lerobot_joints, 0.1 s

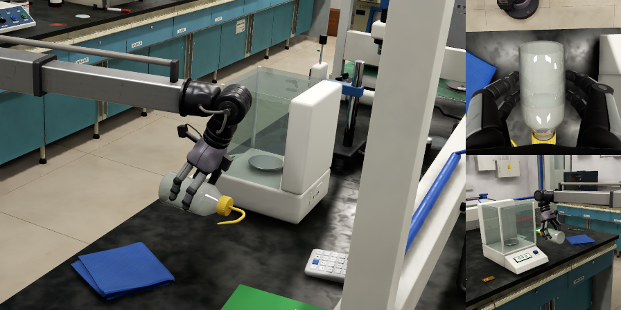R joints 78 260 300 5 -111 -77, 272 -928 892, 0 36 -93, 100 0 0, 68, tips 18 -43 147, 18 40 146, -18 40 146, -18 -42 147. Torso joints 792. Camera -945 -1608 1573, 83 40 -39, 46 -89 7
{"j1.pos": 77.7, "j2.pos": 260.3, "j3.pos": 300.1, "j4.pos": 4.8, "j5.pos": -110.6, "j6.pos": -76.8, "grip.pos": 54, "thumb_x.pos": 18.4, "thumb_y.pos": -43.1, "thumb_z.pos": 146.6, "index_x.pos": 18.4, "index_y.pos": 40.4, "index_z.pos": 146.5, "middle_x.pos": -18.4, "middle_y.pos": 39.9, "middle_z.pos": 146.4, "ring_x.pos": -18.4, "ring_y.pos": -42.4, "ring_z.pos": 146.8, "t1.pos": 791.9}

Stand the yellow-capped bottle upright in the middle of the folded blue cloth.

{"j1.pos": 77.7, "j2.pos": 258.9, "j3.pos": 298.7, "j4.pos": 4.7, "j5.pos": -110.0, "j6.pos": -76.8, "grip.pos": 42, "thumb_x.pos": 18.4, "thumb_y.pos": -31.8, "thumb_z.pos": 145.7, "index_x.pos": 18.4, "index_y.pos": 22.3, "index_z.pos": 143.5, "middle_x.pos": -18.4, "middle_y.pos": 22.1, "middle_z.pos": 143.4, "ring_x.pos": -18.4, "ring_y.pos": -22.5, "ring_z.pos": 143.9, "t1.pos": 817.8}
